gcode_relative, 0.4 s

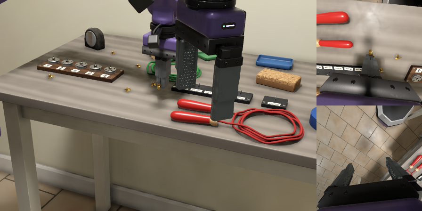R 392 -441 1026, 0 0 -100, 0 100 0, 94. L 529 12 847, 0 0 -100, -64 76 0, 1. Base. Camera 131 -902 1262, 35 83 -44, 92 -38 2

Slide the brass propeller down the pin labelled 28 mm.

T2 G91 G1 X17.1 Y-0.6 Z12.9 A-5.4 B-4.0 C-1.3 S4.3
